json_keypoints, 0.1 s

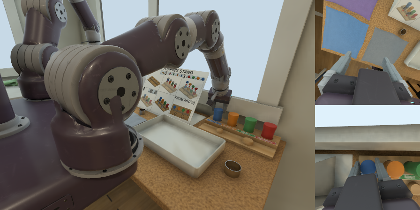R 709 -121 91, 49 10 -87, 19 -98 0, 45. L 361 433 246, 8 2 -100, 18 -98 0, 94. Base. Camera -31 -401 393, 67 65 -37, 70 -71 2
{"right": {"points": [650.7, -133.0, 195.5, 702.8, -89.6, 91.4, 715.1, -153.0, 91.2]}, "left": {"points": [351.0, 430.7, 365.3, 371.2, 376.7, 245.6, 350.9, 488.9, 245.8]}, "base": [0.0, 0.0, 0.000]}

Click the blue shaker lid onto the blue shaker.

{"right": {"points": [651.0, -133.3, 194.6, 701.9, -84.5, 90.4, 716.3, -158.7, 90.1]}, "left": {"points": [351.1, 430.7, 365.1, 371.3, 376.7, 245.4, 351.0, 488.9, 245.7]}}
